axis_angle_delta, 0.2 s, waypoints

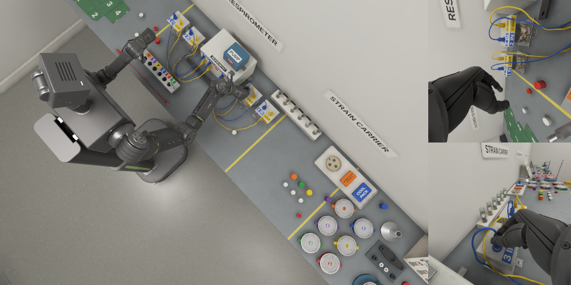R 674 -276 144, 69 4 -72, 7 -100 0, 0, tips 16 33 106, 15 46 106, 5 38 54, -8 35 49, -18 34 44. L 471 296 194, 15 69 -71, -98 21 -1, 12, tips 12 -22 104, 13 -57 105, 5 -36 62, -8 -34 55, -18 -33 49. Base. Camera 216 -497 1428, 9 10 -99, 73 -68 0

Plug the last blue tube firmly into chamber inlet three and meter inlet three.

right position: 0.0 0.0 -0.9; rotation: 0.18 0.98 -0.03 0.8; thumb: -0.2 1.4 -0.5; index: 0.1 -1.3 -0.5; ring: 0.0 0.0 -0.1; little: 0.0 0.0 0.0
left position: 0.1 0.0 0.0; rotation: 0.31 0.95 -0.02 0.1; gripper: 1.2; thumb: 0.0 0.0 0.0; index: 0.0 0.0 0.0; middle: 0.0 0.0 0.0; ring: 0.0 0.0 0.0; little: 0.0 0.0 0.0
base: 0.0 0.0 0.0
